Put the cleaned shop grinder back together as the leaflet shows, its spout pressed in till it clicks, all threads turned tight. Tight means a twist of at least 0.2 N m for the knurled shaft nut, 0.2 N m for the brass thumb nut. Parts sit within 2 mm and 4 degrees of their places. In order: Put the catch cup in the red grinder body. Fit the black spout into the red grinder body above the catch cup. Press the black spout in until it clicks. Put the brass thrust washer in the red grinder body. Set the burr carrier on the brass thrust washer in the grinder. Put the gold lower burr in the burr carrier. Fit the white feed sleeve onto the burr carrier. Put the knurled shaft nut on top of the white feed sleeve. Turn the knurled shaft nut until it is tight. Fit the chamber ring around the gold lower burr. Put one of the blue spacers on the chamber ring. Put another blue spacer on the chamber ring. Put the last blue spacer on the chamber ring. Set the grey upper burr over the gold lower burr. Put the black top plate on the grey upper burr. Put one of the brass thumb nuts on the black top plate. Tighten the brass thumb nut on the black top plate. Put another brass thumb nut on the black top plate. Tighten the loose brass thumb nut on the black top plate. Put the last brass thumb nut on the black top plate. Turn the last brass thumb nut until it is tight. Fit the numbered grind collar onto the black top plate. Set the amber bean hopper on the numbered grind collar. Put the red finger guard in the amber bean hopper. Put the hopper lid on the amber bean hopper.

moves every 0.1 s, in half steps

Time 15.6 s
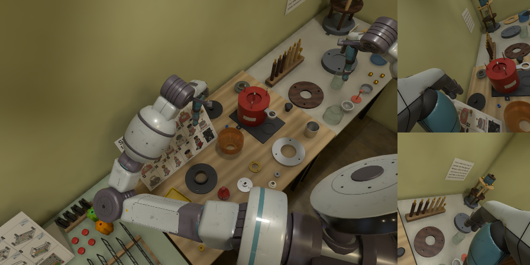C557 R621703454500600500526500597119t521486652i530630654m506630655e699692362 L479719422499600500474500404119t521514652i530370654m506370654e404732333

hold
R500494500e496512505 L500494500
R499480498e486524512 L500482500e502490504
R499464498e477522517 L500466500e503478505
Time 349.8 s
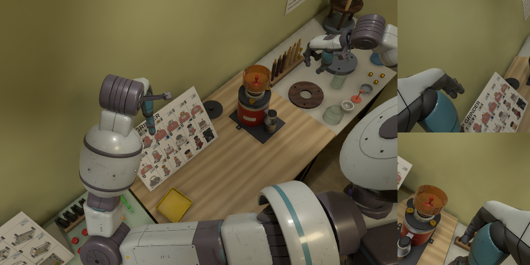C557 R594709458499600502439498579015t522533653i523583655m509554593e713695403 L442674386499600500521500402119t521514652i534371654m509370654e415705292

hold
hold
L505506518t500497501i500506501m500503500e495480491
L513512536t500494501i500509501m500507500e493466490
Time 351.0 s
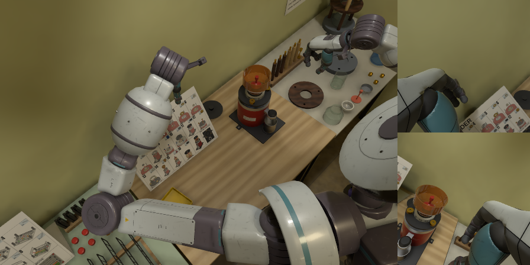C557 R594709458499600502439498579015t522533653i523583655m509554593e713695403 L457688419500600498554499416065t522486653i534402655m509399654e415695315

L546526573503464501500t500491500i500511500m501511500e516470585
L549524574503464501500t500491500i500511500m500511500e520464587
L550522573501464502500t500491500i500505500m500511500e523458590
L550516573501464502500t500490500i500504500m500505500e531448592
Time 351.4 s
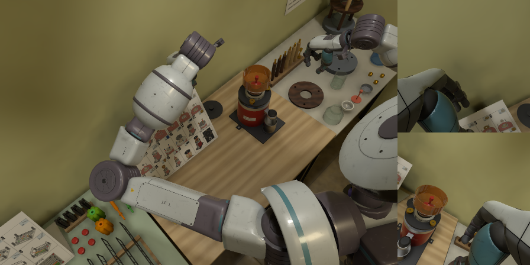C557 R594709458499600502439498579015t522533653i523583655m509554593e713695403 L467693435500600499575499434042t522475654i534413655m509413655e420687334

L551518570500464500500t500500499i500501500m500501500e534452588
L552518572502464499500t501490498i499507499m500506498e539436586
L551522570501464502500t500499500i500501500m500502500e545426583
L549522569501464502500t500497500e549426578
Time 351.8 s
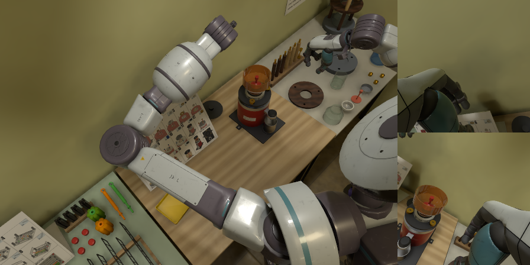C557 R594709458499600502439498579015t522533653i523583655m509554593e713695403 L479698450500600499591500458032t522469653i533417654m509416654e429674354

L546536568500464500500t500496500i500501500m500502500e556442579
L543544568502464499500t499500500i500498500m500499500e559456575
L539554563503464501500t499500500i500499500m500499500e560462570
L534568554501464502500e563464566
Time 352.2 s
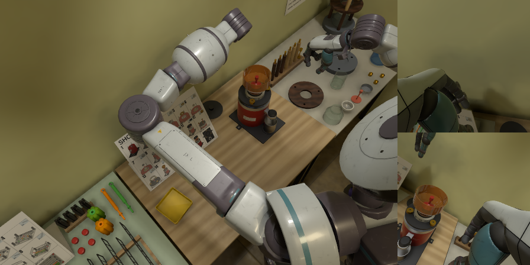C557 R594709458499600502439498579015t522533653i523583655m509554593e713695403 L488709465500600499599500484033t521469653i533415655m509415654e442663370

L527578549500464500500e562468560
L521586543502464499500e561470554
L514594535503464501500e561476551
L509596529501466502500e562480548
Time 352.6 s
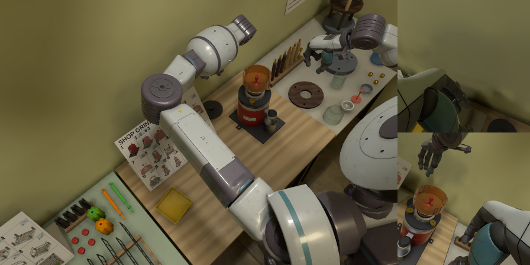C557 R594709458499600502439498579015t522533653i523583655m509554593e713695403 L492728474500600500599500512033t521469653i533415655m509415654e456657382

L503598523500468500500e558494544
L500600521502468499500e543530538
L498598517502468499500e534556534
L496610509500468500500e531574533
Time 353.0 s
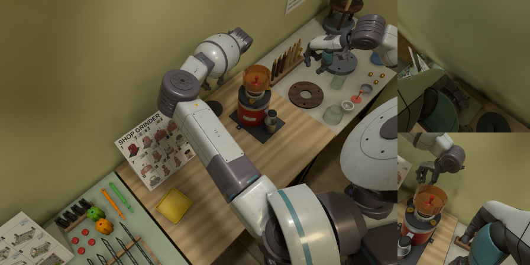C557 R594709458499600502439498579015t522533653i523583655m509554593e713695403 L492748477501600499594500533033t521469653i533415655m509415654e467662391

L494600510501474502500e530564527
L495602507500480500500e527564522
L494598506502484499500
L492596502501488502500
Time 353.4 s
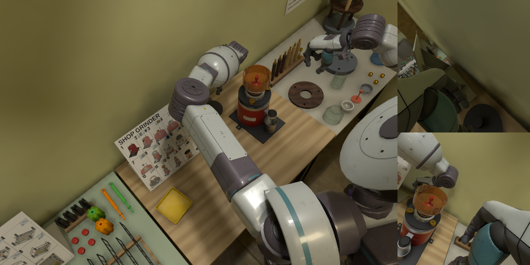C557 R594709458499600502439498579015t522533653i523583655m509554593e713695403 L491772480501600499587500550033t521469653i533415655m509415654e473677396

L492578502501492502500
L494554501502494499500
L496528502
hold
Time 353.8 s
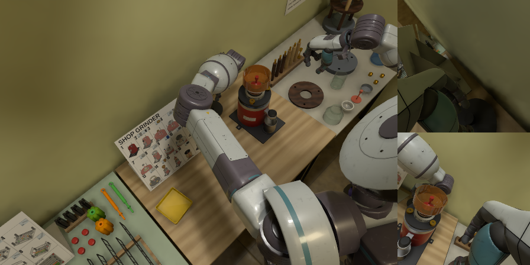C557 R594709458499600502439498579015t522533653i523583655m509554593e713695403 L490783480501600500585500553033t521469653i533415655m509415654e476686397

hold
hold
hold
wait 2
L498500501
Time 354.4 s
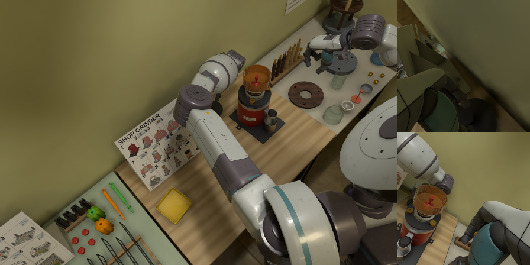C557 R594709458499600502439498579015t522533653i523583655m509554593e713695403 L490783480501600500585499553033t521469653i533415655m509415654e476686397

hold
hold
L495514496e501500502
L493526490499500503500
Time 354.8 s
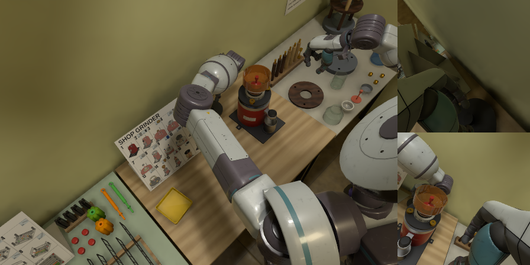C557 R594709458499600502439498579015t522533653i523583655m509554593e713695403 L489785480500600500585500553033t521469653i533415655m509415654e476686397

L492534489
L496536493
L496532497
L500522500
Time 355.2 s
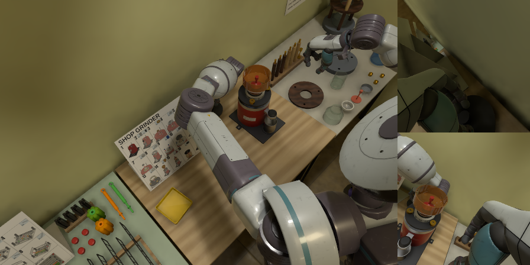C557 R594709458499600502439498579015t522533653i523583655m509554593e713695403 L488792478499600500585501553033t521469653i533415655m509415654e476690397

L502512499
hold
hold
Li500501500m500501500
Lt500496500i500505500m500505500
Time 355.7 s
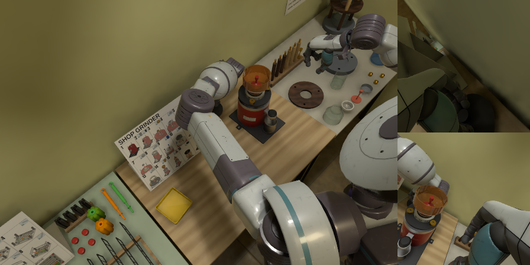C557 R594709458499600502439498579015t522533653i523583655m509554593e713695403 L488793478499600500585501553033t521469653i533416655m509416654e476691397

hold
Li500505500m500505500
Lt500497500i500505500m500505500
Li500505500m500505500
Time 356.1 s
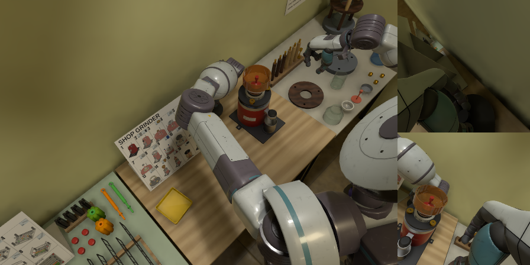C557 R594709458499600502439498579015t522533653i523583655m509554593e713695403 L488793478499600500585501553021t521464653i534423655m509422654e476691397

Lt500497500i500505500m500505500
Lt500502500i500505500m500505500
Lt500496499i500502499m500501499
Lt501487497i499504498m499504498
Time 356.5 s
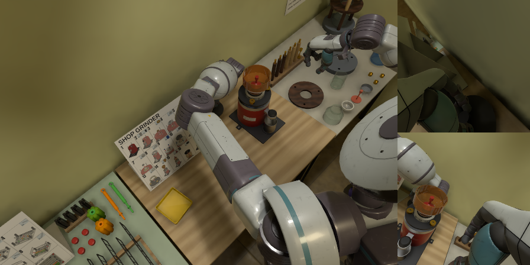C557 R594709458499600502439498579015t522533653i523583655m509554593e713695403 L488793478499600500585501553019t521465653i534426655m509425654e476691397

Lt502479494i499507497m499506496
Lt502480494i498509497m499508496
L500496500t502481494i498510497m500509496
L500482500
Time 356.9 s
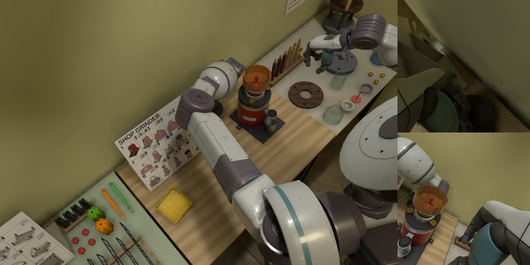C557 R594709458499600502439498579015t522533653i523583655m509554593e713695403 L488792478499600500585501553016t522461652i533425654m509425654e476691397

L499464503500502500500
L504444507500508500500e490460499
L508430511500514500500e489450497
L511412517500520500500e489440497
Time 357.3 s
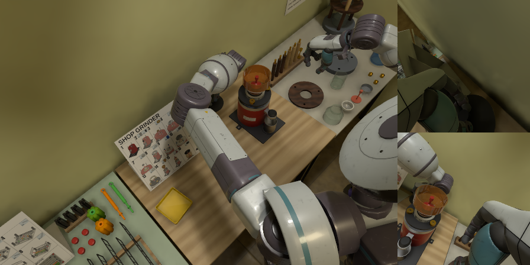C557 R594709458498600502439498579015t522533653i523583655m509554593e713695403 L489779480499600500588501547016t522461652i533425655m509425654e474683397

L513402520499524498500e491434496
L515398519499524498500e492432493
L514398517500526500500
L515398515500526500500
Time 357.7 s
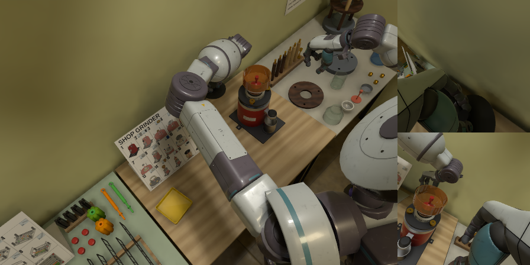C557 R594709458498600502439498579015t522533653i523583655m509554593e713695403 L492757484500600500596500528016t522461652i533425655m509425654e472669395

L518396513500526500500
L520396512500526500500e496434488
L522398507500528500500e494434485
L525398500500528500500e490438481
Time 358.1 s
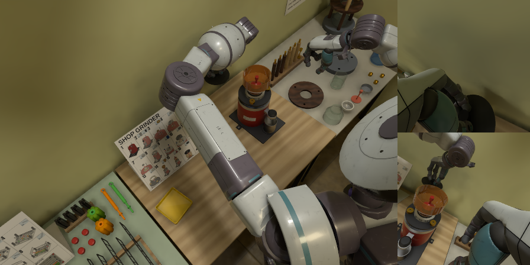C557 R594709458498600502439498579015t522533653i523583655m509554593e713695403 L497734486500600500600500508016t522461652i533425655m509425654e470656392

L527398495500528500500e488436474
L534406484500530500500
L543410475500532500500
L552420461499534498500
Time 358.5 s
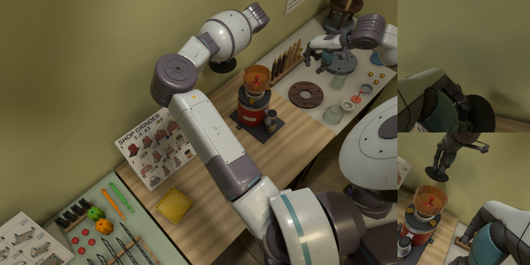C557 R594709458498600502439498579015t522533653i523583655m509554593e713695403 L505714481499600501599501485016t522461652i533425655m509425654e467643386

L558440448497536499500e479454466
L567460443500536500500e482464471
L573476445499536498500e485474476
L578490456499538498500e496482488
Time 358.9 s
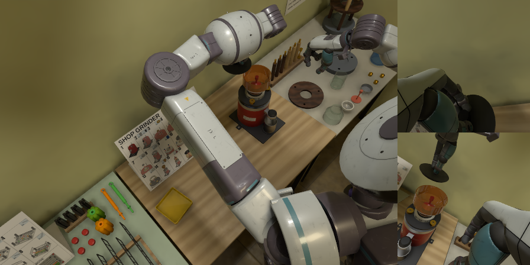C557 R594709458498600502439498579015t522533653i523583655m509554593e713695403 L520706469499600501591501458016t522461652i533425655m509425654e463635380

L582498467499536498500e506488499
L580512480497534499500t501482495e512500509
L574524490497532499500e515506515
L557528497499526498500
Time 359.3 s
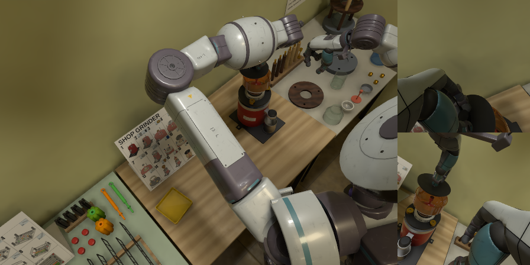C557 R594709458499600502439498579015t522533653i523583655m509554593e713695403 L536709465499600500577501436016t522462653i533425655m509425654e465634381

L536526499501518497500
L515516499
L502504499
hold
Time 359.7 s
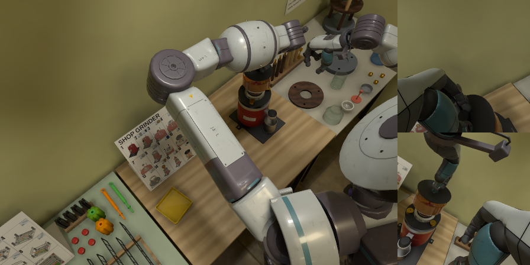C557 R593709458499600502439498579015t522533653i523583655m509554593e713695403 L539712465500600500573500432016t522462653i533425655m509425654e466635383

hold
L499506498502500499500
L496514497504500498500
L496516497
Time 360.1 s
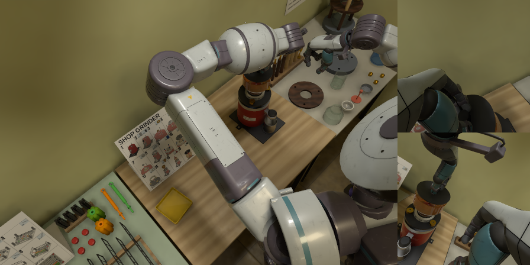C557 R594709458498600502439498579015t522533653i523583655m509554593e713695403 L539714464501600502573501432016t522462653i533425655m509425654e465637382

L496512497502500499500
L499510498
L500512500
L500514500
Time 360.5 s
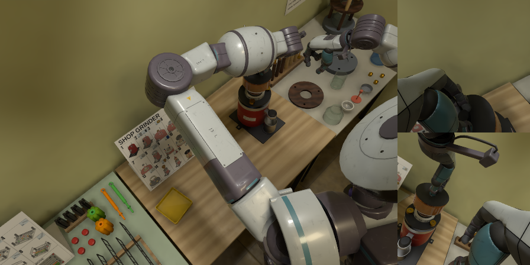C557 R594709458499600502439498579015t522533653i523583655m509554593e713695403 L539716464501600502573501432016t522462653i533425655m509425654e464638383

L500514500
L500508500
hold
hold
L498500501
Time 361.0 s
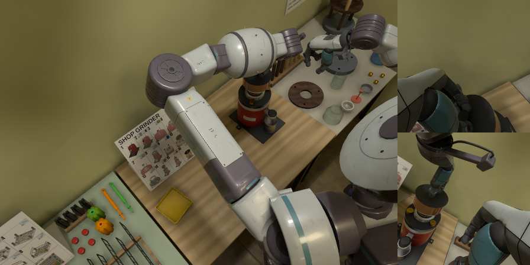C557 R594709458499600502439498579015t522533653i523583655m509554593e713695403 L539718464501600503573501432016t522462653i533425655m509425654e464639383

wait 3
Lt500490498i499505499m500504499
Lt500499500i500501500m500501500
Lt500501500i500499500m500499500
L500502500
Lt500500499i500499499m500499499
Lt500501500i500499500m500499500
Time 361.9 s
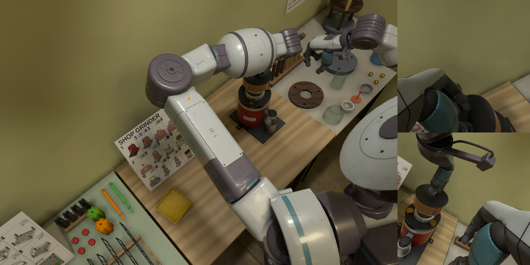C557 R594709458499600502439498579015t522533653i523583655m509554593e713695403 L539718464501600503573501432020t521464653i534423654m509424654e464639383

Lt500504500i500495500m500495500
Lt500504500m500495500
Li500496500m500495500
Lt500501500i500497500
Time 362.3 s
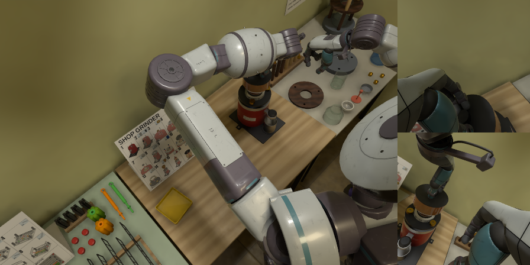C557 R594709458499600502439498579015t522533653i523583655m509554593e713695403 L539718464501600503573501432028t521468653i534419655m509419654e464639383

L500492500t500499501
L500478500i500499500e501482493
L501464502t500503500i500496500m500496500
L500452500t500507500i500493500m500492501
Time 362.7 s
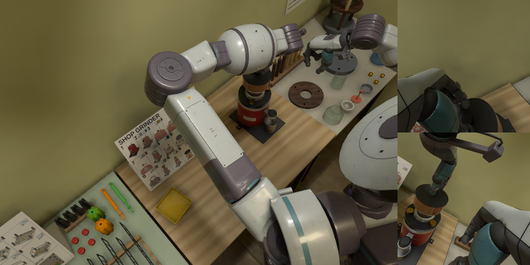C557 R594709458499600502439498579015t522533653i523583655m509554593e713695403 L539712464501600503573501432033t521469653i534415655m509415654e464636382

L500444500t500510500i500490500m500490501
L500436500t500511500i500489500m500489500e502472487
L500438500t500512500i500489500m500489500e504468486
L501436502t500512500i500489500m500489500e504468486
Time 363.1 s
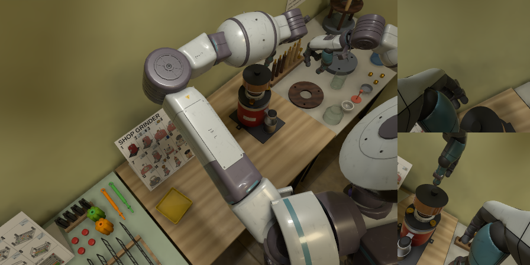C557 R594709458499600502439498579015t522533653i523583655m509554593e713695403 L539699464501600503573501432060t521482653i534402655m509401655e464631379

L501444502t500512500i500489500m500489500e503476489
L500458500t500511500i500489500m500489500e502482492
L500476500t500511500i500489500m500489500e502488495
Lt500511500i500489500m500489500
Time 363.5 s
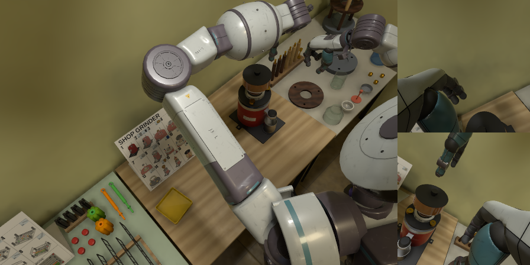C557 R594709458499600502439498579015t522533653i523583655m509554593e713695403 L539691464501600502573501432089t521496654i534387655m509387655e465626377

Lt500511500i500489500m500489500
Lt500511500i500491500m500489500
L500498500t501511499i500490500m500489500
Lt501508499i500492499m500491500
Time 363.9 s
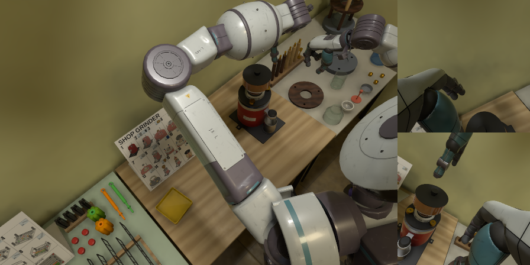C557 R594709458499600502439498579015t522533653i523583655m509554593e713695403 L539691464501600502573501432117t521511653i534374654m510373655e465626377

hold
hold
L500498500
hold
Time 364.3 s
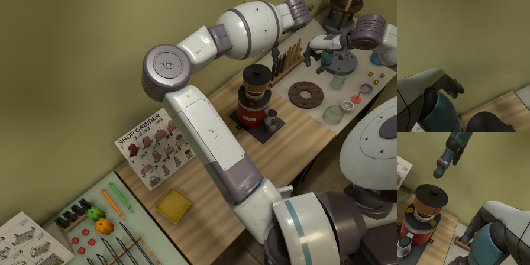C557 R594709458499600502439498579015t522533653i523583655m509554593e713695403 L539690464501600502573501432119t522513652i534370654m510370655e465626377

hold
hold
hold
hold
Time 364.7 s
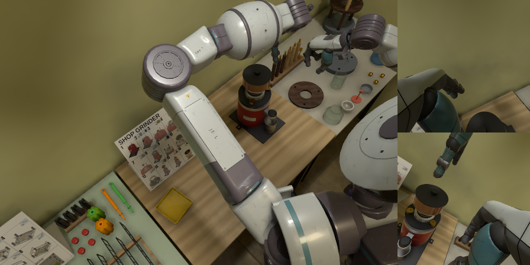C557 R594709458499600502439498579015t522533653i523583655m509554593e713695403 L539690464501600502573501432119t522513652i534370654m510370655e465626377

hold
hold
hold
hold
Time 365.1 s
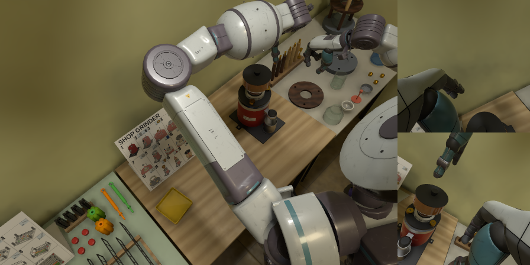C557 R594709458499600502439498579015t522533653i523583655m509554593e713695403 L539690464501600502573501432119t522513652i534370654m510370655e465626377

done
